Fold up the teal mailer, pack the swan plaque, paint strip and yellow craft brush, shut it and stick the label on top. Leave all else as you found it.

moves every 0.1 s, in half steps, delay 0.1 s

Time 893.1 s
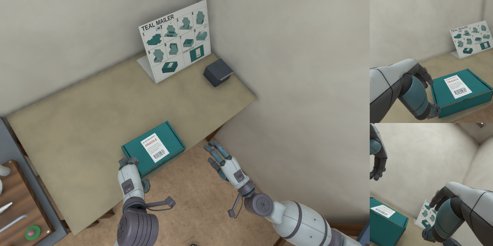C564 R561694307453557567468418547062t521517654i530599655m506599655e699676207 L490689284514593535560519423061t521482653i530401655m506401654e465685144

L457480435513492523500
L476492469506496512500
L494500495
hold
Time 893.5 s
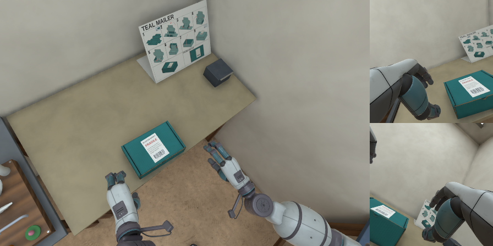C564 R561694306453557567468418547062t521517654i530599655m506599655e699676207 L483685274500590543561534428062t521483653i530401655m506401654e462684128

hold
hold
hold
R500500497 L500500497
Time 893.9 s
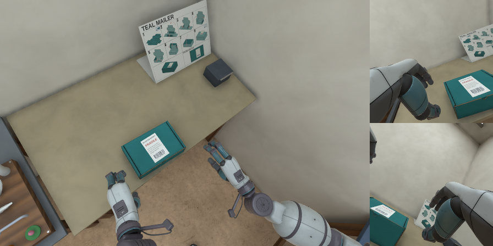C564 R561694306453557567468418547062t521517654i530599655m506599655e699676207 L483686274500591542561533428062t521483653i530401655m506401654e462684128

L498500499
hold
hold
hold
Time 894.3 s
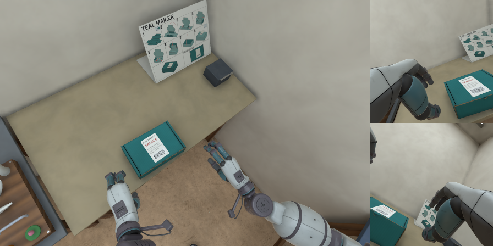C564 R561694306453557567468418547062t521517654i530599655m506599655e699676207 L483686274500591542561533428062t521483653i530401655m506401654e462684128

hold
hold
hold
hold
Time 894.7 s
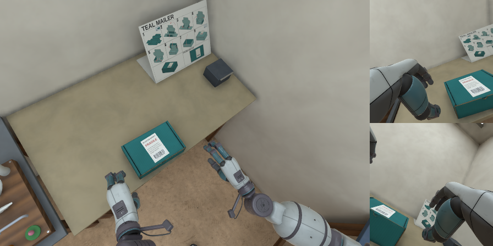C564 R561694306453557567468418547062t521517654i530599655m506599655e699676207 L482686274500591542561533428062t521483653i530401655m506401654e462684128

done
